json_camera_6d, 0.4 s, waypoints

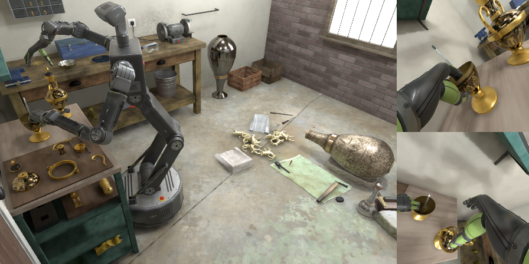R -896 -383 1548, -5 82 57, -97 8 -21, 96, tips 15 -12 123, 21 106 124, 4 106 125, -13 107 122, -28 104 102. L -911 -52 1572, -49 52 70, 69 72 -6, 23, tips 15 -28 125, 23 -65 126, 6 -66 125, -10 -40 65, -21 -39 59. Base. Camera 1785, 0 -82 -58
{"right": {"position": [-0.896, -0.383, 1.548], "rotation": [0.221, 0.566, -0.794, -0.974, 0.082, -0.212], "gripper": 0.096, "thumb": [0.015, -0.012, 0.123], "index": [0.021, 0.106, 0.124], "middle": [0.004, 0.106, 0.125], "ring": [-0.013, 0.107, 0.122], "little": [-0.028, 0.104, 0.102]}, "left": {"position": [-0.911, -0.052, 1.572], "rotation": [0.534, -0.454, 0.713, 0.691, 0.720, -0.059], "gripper": 0.023, "thumb": [0.015, -0.028, 0.125], "index": [0.023, -0.065, 0.126], "middle": [0.006, -0.066, 0.125], "ring": [-0.010, -0.040, 0.065], "little": [-0.021, -0.039, 0.059]}, "base": [0.000, 0.000, 0.000]}

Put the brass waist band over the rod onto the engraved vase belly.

{"right": {"position": [-0.897, -0.383, 1.548], "rotation": [0.219, 0.566, -0.795, -0.974, 0.085, -0.208], "gripper": 0.096, "thumb": [0.015, -0.012, 0.123], "index": [0.021, 0.106, 0.124], "middle": [0.004, 0.106, 0.125], "ring": [-0.013, 0.107, 0.122], "little": [-0.028, 0.104, 0.102]}, "left": {"position": [-0.901, -0.102, 1.537], "rotation": [0.534, -0.454, 0.713, 0.691, 0.720, -0.059], "gripper": 0.023, "thumb": [0.015, -0.028, 0.125], "index": [0.023, -0.065, 0.126], "middle": [0.006, -0.066, 0.125], "ring": [-0.010, -0.040, 0.065], "little": [-0.021, -0.039, 0.060]}, "base": [0.000, 0.000, 0.000]}
